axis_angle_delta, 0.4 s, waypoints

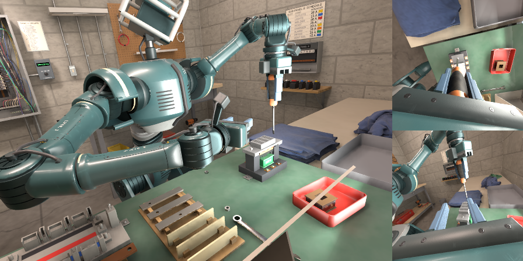R 398 -74 220, -4 100 -5, 100 4 0, 44. L 424 135 248, 0 0 -100, 72 -69 0, 33. Base. Camera 643 -582 401, -58 75 -33, 81 58 -10

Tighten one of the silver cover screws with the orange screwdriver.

right position: 0.0 0.0 0.0
left position: 0.1 0.1 0.1; rotation: 0.00 0.00 1.00 28.9; gripper: 0.0
base: 0.0 0.0 0.0
